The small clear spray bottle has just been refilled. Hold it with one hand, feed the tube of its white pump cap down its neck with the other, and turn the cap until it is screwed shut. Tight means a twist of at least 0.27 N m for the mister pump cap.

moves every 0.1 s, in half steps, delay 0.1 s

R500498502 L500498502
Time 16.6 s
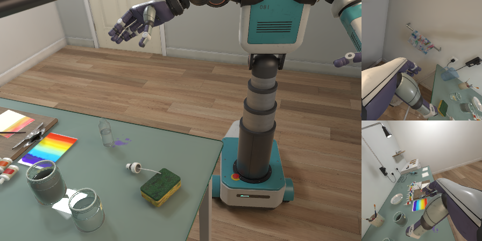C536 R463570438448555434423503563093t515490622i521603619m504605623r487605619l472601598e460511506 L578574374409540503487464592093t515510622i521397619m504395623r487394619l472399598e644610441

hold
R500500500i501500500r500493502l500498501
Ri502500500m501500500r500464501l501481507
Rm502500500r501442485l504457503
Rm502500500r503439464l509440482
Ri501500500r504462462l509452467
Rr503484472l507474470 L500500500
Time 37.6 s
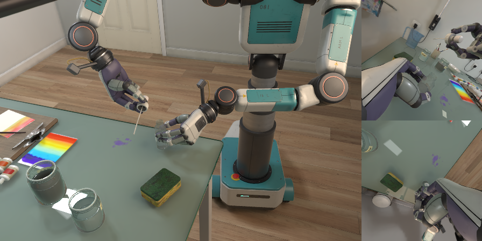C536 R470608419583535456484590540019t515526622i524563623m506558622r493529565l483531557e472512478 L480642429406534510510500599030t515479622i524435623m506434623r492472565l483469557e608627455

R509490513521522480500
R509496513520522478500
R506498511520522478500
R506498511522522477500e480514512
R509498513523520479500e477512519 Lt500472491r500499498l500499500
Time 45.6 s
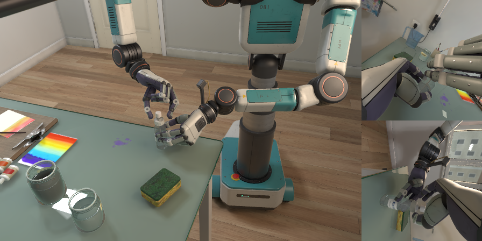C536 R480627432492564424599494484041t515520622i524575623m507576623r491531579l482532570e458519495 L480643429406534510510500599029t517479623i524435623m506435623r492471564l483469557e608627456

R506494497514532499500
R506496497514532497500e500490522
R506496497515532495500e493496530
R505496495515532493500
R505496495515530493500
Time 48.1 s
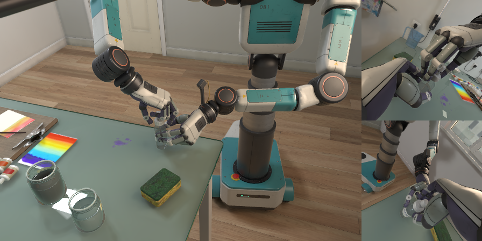C536 R479630430499600500597501523041t515520622i524575623m507576623r491531579l482532570e450543489 L480643429406534510510500599029t517479623i524435623m506435623r492471564l483469557e608627456

R500500502500394500500
R498500502502392500500e543494427
R498498502502392500500
R498500502500394500500
R498500500500394500500
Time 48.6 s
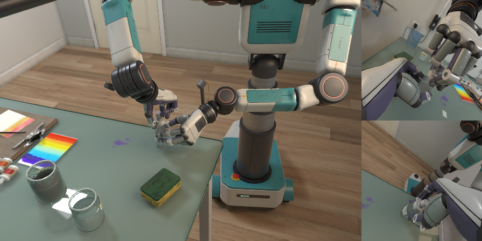C536 R479631430500600500532500595041t515520622i524575623m507576623r491531579l482532570e461541471 L480643429406534510510500599029t517479623i524435623m506435623r492471564l483469557e608627456

R498498500500394500500e528480474
R498498500500394500500
R498498500500396500500e506488499
R498500498500396500500
R498500498500394500500
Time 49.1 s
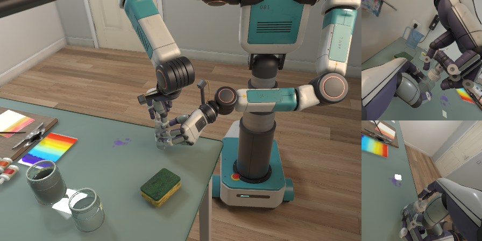C536 R478631430500600500437500578041t515520622i524575623m507576623r491531579l482532570e465536468 L480643429406534510510500599029t517479623i524435623m506435623r492471564l483469557e608627456

R500498498500394500500e488480525
R500498498498394500500
R498500498498394500500
R500500498500396500500
R502498498500414500500
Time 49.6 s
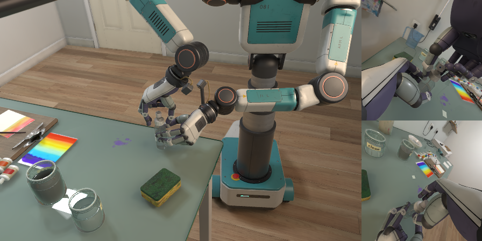C536 R478631430500600501401500487041t515520622i524575623m507576623r491531579l482532570e460531478 L480643429406534510510500599029t517479623i524435623m506435623r492471564l483469557e608627456

R502498498500436500500
R500500500498464500500
R500500500498488500500e487510517
R500500500500498500500
hold
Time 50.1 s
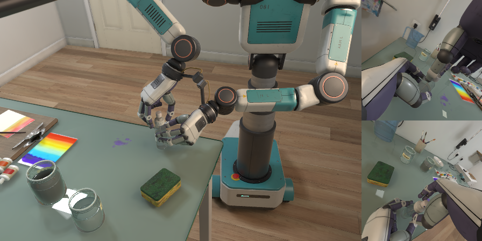C536 R478631429500600500410500457041t515520622i524575623m507576623r491531579l482532570e455532486 L480643429406534510510500599029t517479623i524435623m506435623r492471564l483469557e608627456

hold
Rt500501500i500499500
Rt500504500i500495500m499496500
R498500502500502500500t500505500
Ri500495500m500496500
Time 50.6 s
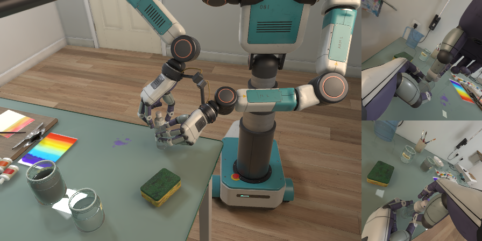C536 R478631429500600500409500458034t515523622i524571623m506573623r491531579l482532570e455532486 L480643429406534510510500599029t517479623i524435623m506435623r492471564l483469557e608627456

Rt500504500i500495500m500496500
Rt500504500i500495500m500496500
R500498500500502500500t499499500i500495500m500496500
R500498500500504500500i500495500m500496501
R500500500500520500500i500494499m500496500
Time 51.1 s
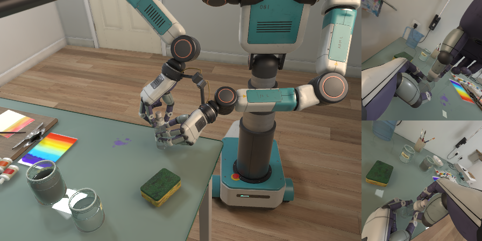C536 R478631430500600500409500459027t515523622i524564623m506567623r491531579l482532570e456532486 L480643429406534510510500599029t517479623i524435623m506435623r492471564l483469557e608627456

R500500500500542500500i500495499m500495500
R498500500500570500500i499500500m500494500
R499500504500592500500m500497500
R501500504500600500500t502518495i498494499m500494497r500499497l501500499
R502500502500602500500t505534487i498485496m499487493r500499496l501499496 Lt502460483
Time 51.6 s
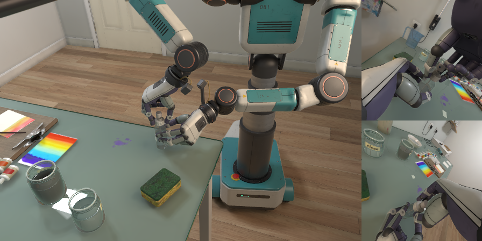C536 R478631430500600500404500527023t514524622i523562623m506562623r491531578l482532570e463533473 L480643429406534510510500599029t517479623i524436623m506435623r492471564l483469557e608627456

R502500502500602500500t506543478i497478492m499480488r500499496
R502498502500602500500t506541479m499479489r500499496l501499496e506526478
R502498502502602500500t506541479i496476491m501478489r500499496l501500496
R500498502502602500500i495475491m504481491r500499496
R502498502500600500500m503481490r500499496l501500496
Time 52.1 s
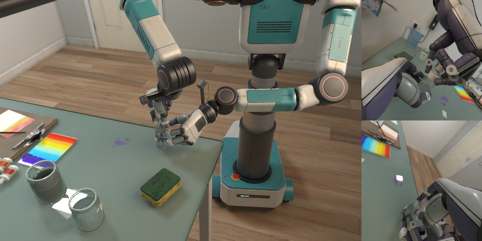C536 R479631430500600501468499595020t514527622i521563623m505560622r492530572l483531563e465539467 L480643429406534510510500599029t517479622i524435623m506435623r492471564l483469557e608627456

R500500502498600500500i498473490r500499496l501500496e477526517
R500500500498602500500i495476491r500499496
R500500500500602500500t508541478r500499496l500500497
R502500500500602500500t509541478r500500496e475498537
R500500500498602500500
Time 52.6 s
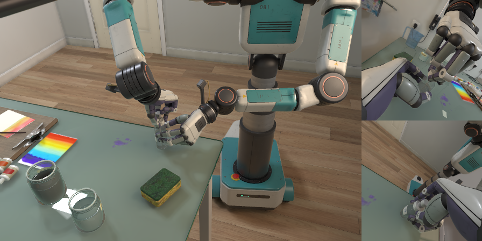C536 R479631430499600501560499580016t509528621i530557622m505560622r492528567l483531558e458542474 L480643429406534510510500599029t517479622i524435623m506435623r492471564l483469557e608627456

R500500500498602500500t513541478m500479488r500500497
R500500502498602500500
R500500500498602500500i489479491r500500497l501500500
R500500500498602500500
R500500500498602500500t513541477i490477490m499479489e468510600
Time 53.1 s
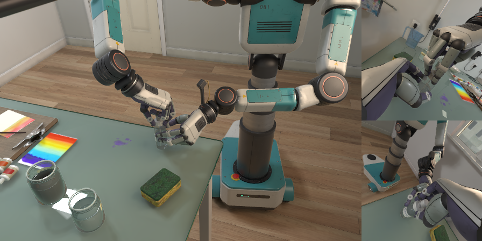C536 R479631430499600501600501496018t512527621i527560622m505560622r492528565l483531557e448543495 L480643429406534510510500599029t516479622i524435623m506435623r492471564l483469557e608627456

R500500500498598500500
R502500500498580500500
R504500501498558500500t507541477m499482490
R502500502500530500500
R503500504t503542478m499484492
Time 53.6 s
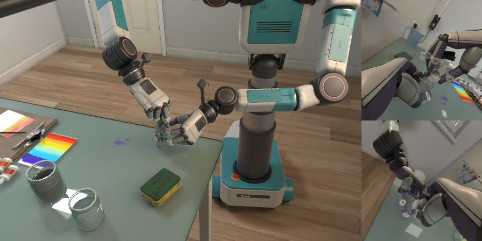C536 R479631429500600501577500436019t521526622i525563623m508558621r492528565l483531557e446540509 L480642429406533510511500599029t516479623i524436623m506435623r492471564l483469557e608627456

R503500504m497486493
R505500505498498500500t500542477m496487493
hold
R503500504m498485492 L500504498
Rt501533486i496478493m499488494
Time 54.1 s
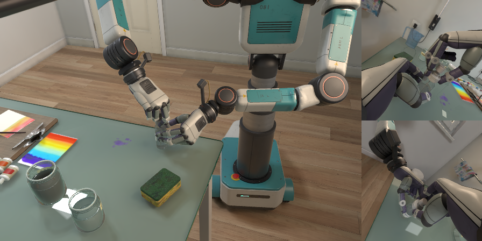C536 R479631429500600500576500435019t518527622i524563623m506559622r492528565l483531557e446540510 L480642429406534510510500599029t516479623i524436623m506435623r492471564l483469557e608627456

Rt501512497i499493498m500496498r500500499
Rt502499500i500501500m501500500r501500500l501500500
R502500502500498500500r499500500l499500500 Lt504460482
Rt502500499i500501500m500500499r499500500l499500500
Rt501500499i500501500m501501499l500500501
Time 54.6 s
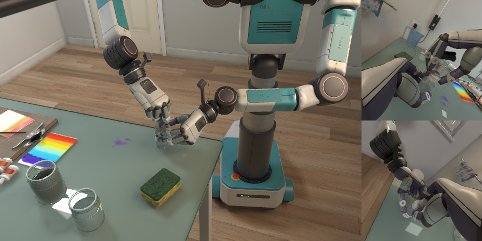C536 R479631429500600500577500436024t518524622i524565623m506560622r492528565l483531556e446540509 L480642429406534510510500599029t516480622i524436623m506435623r492471564l483469557e608627456

R502500502500498500500t501498500i500503500m501503500l501500500
Rt500497500i500509500m501508500r500500503l501500504
Rt498495500i500510500m500513501r500501505l500499506
Ri500509499m499515500r500501505l499500506
Rt497498500i500503499m499508500r500501503l499501509
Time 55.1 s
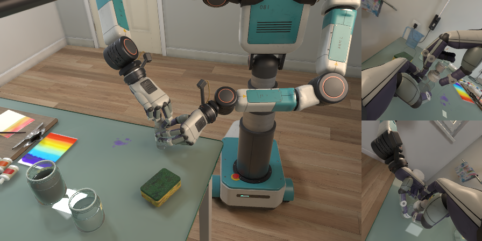C536 R479631430500600500577500437040t517519622i524575623m507574623r492529570l483531561e446540509 L480643429406534510510500599029t517479622i525436623m506435623r492471564l483469557e608627456

Rm499502500r500501503
R500500500500494500500r500501503l500501504
R500500500500474500500r500501503l500501502
R498500502500450500500r500501503l500501502
R498500502500424500500r500501503
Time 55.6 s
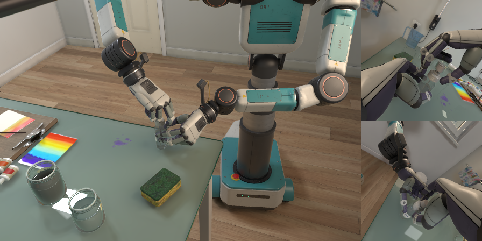C536 R479631430500600500588500453042t515519622i524575622m506576623r492531575l481532568e445544507 L480643429406534510510500599029t517479622i525436623m506435623r492471564l483469557e608627456

R500500502500406500500l501500502
R502500500500398500500l501500502
R500498502500396500500
R500498502500396500500
R500500502500396500500t500501500
